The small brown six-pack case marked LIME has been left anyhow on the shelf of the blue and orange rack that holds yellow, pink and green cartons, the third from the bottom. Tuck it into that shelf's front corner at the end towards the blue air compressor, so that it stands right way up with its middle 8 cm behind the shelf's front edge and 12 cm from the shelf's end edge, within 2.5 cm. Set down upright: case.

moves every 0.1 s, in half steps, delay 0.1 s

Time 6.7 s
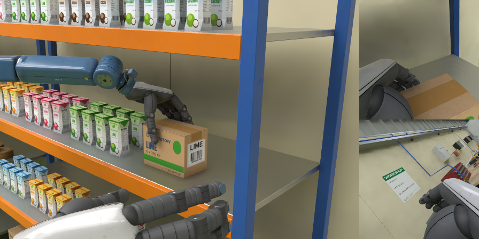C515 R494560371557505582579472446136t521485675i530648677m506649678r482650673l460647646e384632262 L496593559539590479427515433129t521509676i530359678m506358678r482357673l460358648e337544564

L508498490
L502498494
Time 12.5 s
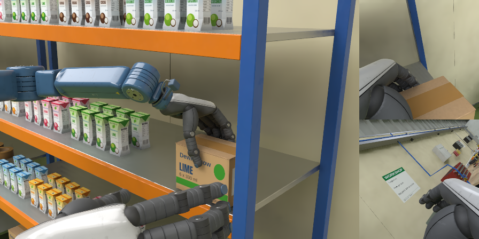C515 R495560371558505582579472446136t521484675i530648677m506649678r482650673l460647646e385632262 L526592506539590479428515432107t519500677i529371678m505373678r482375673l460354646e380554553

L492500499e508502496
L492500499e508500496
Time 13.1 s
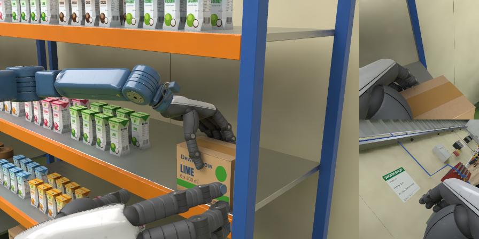C515 R495560371557505582579472446136t521484675i530648677m506649678r482650673l460647646e385632262 L526593507539590479428515432107t521499677i529370678m505372678r482374673l460354646e380554553

L494508494t500483501i500510501m500505500r500503500
L492508493t500501500i500501500m500501500r500501500
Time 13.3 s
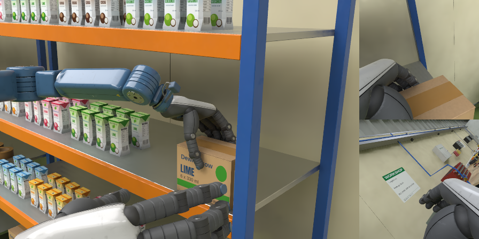C515 R495560371557505582579472446136t521484675i530648677m506649678r482650673l460647646e385632262 L526593507539590479428515432107t521499677i529369678m505372678r482374673l460354646e380554553

L492506493i500501500m500501500r500500501
L492504493t500502500i500501500m500501500r500500501
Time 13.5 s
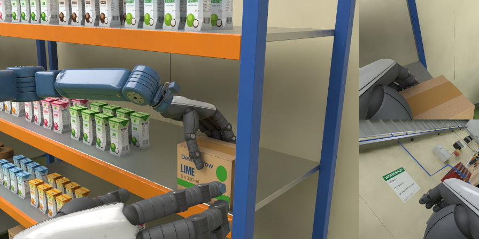C515 R495560371557505582579472446136t521484675i530648677m506649678r482650673l460647646e385632262 L526594507539589479428515432110t521500677i529367678m505370678r482373672l460354646e380554553

L492500493i500501500m501500500r500499500
L490496492t500501500i500501501m501500500
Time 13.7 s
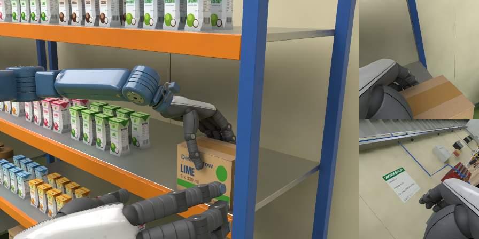C515 R495560371557505582579472446136t521484675i530648677m506649678r482650673l460647646e385632262 L526594507539589479428515432112t521501677i529366678m505369678r482372673l460354646e380554553

L490492492t500505500i500498501m500496500r500496499
L490484492t500509500i501496501m500489500r501490499l500499500
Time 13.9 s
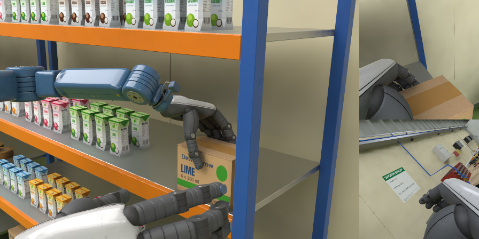C515 R495560371557505582579472446136t521484675i530648677m506649678r482650673l460647646e385632262 L526593507539589479428515432115t521502677i529364678m505367678r482370673l460354646e380554553

L488476492501502498500t500510499i501495501m500485499r501482499
L487472493500502494500t500509498i501493500m501486499r501487500
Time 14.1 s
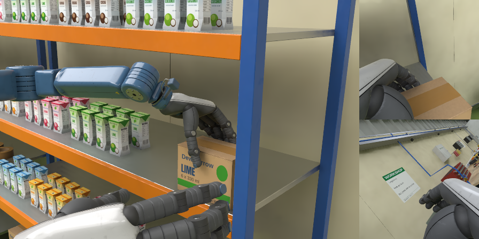C515 R495560371557505582579472446136t521484675i530648677m506649678r482650673l460647646e385632262 L525590506540589479428516432128t521509677i529360678m505360678r482363672l460353646e380554553

L487466495498504489500i501491498m500493500r500491500
L484460498495506483500i500495498m500499500
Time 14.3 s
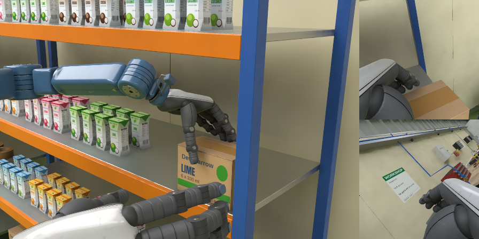C515 R494560371557505582579472446136t521484675i530648677m506649678r482650673l460647646e385632262 L525587505542588478428518433136t521514676i530355678m506350678r483353672l461355647e379553553

L472458501493506476500
L458458498491508471500
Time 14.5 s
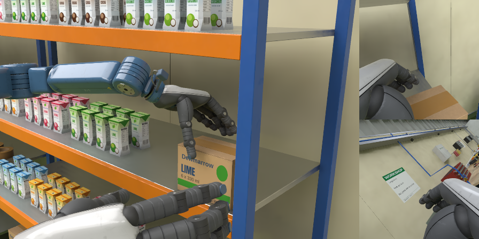C515 R495560371557505582579472446136t521484675i530648677m506649678r482650673l460647646e385632262 L523583505548584476428522434136t521516675i530352677m506350678r482350672l461355647e376553555

L437456497490510469500
L421454495490510469500l499498499
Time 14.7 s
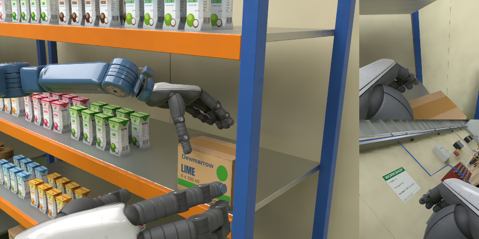C515 R495560371557505582579472446136t521484675i530648677m506649678r482650673l460647646e385632263 L519578505556578472429528435136t521516675i530351677m506351678r482350672l461355647e368552558

L419458495490508473500
L428466494492508480500
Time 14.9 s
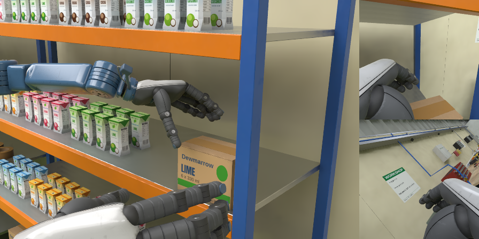C515 R494560371557505582579472446136t521484675i530648677m506649678r482650673l460647646e385632262 L511573505564570468431534437136t521516675i530351676m506351678r482350672l460354647e357551561

L446478496495506485500
L463484497495504490500
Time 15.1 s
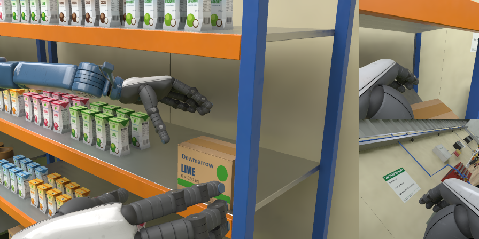C515 R494560371557505582579472446136t521484675i530648677m506649678r482650673l460647646e385632262 L504569504568565466432538438136t521516675i530351676m506351678r482350672l460353646e348549563

L480492497
hold
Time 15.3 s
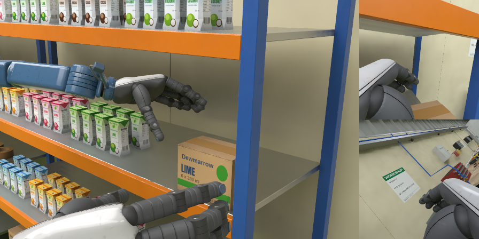C515 R495560371557505582579472446136t521484675i530648677m506649678r482650673l460647646e385632262 L501568504569562464432540438136t521516675i530351676m506351678r482350672l460353646e343547564

R497498497
hold
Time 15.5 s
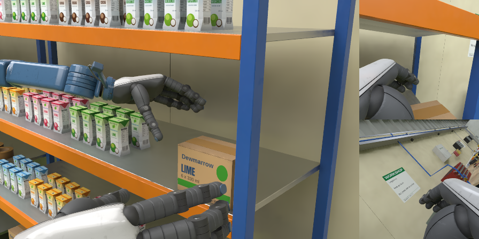C515 R495560371557505582579472446136t521484675i530648677m506649678r482650673l460647646e385632262 L501568504569562464432539438136t521516675i530351676m506351678r482350672l460353646e342547564

hold
hold
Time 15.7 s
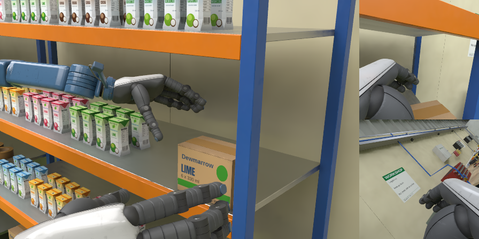C515 R495560371557505582579472446136t521484675i530648677m506649678r482650673l460647646e385632262 L501568504569562464432539438136t521516675i530351676m506351678r482350672l460353646e342547564

hold
hold
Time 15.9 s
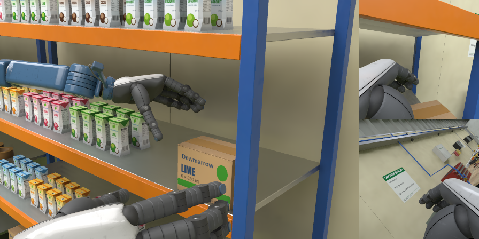C515 R495560371557505582579472446136t521484675i530648677m506649678r482650673l460647646e385632262 L501568504569562464432539438136t521516675i530351676m506351678r482350672l460353646e342547564

hold
hold
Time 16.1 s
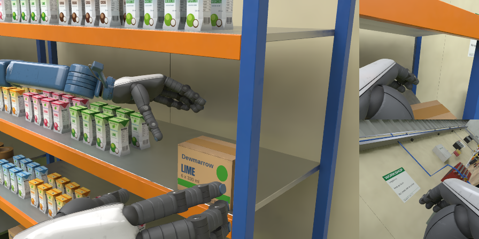C515 R495560371557505582579472446136t521484675i530648677m506649678r482650673l460647646e385632262 L501568504569562464432539438136t521516675i530351676m506351678r482350672l460353646e342547564

hold
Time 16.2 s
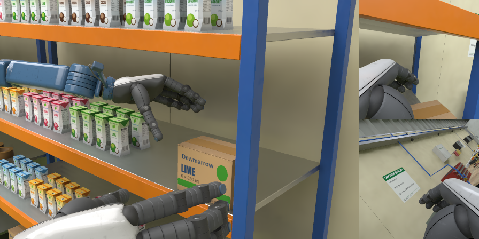C515 R495560371557505582579472446136t521484675i530648677m506649678r482650673l460647646e385632262 L501568504569562464432539438136t521516675i530351676m506351678r482350672l460353646e342547564

hold
hold
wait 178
done
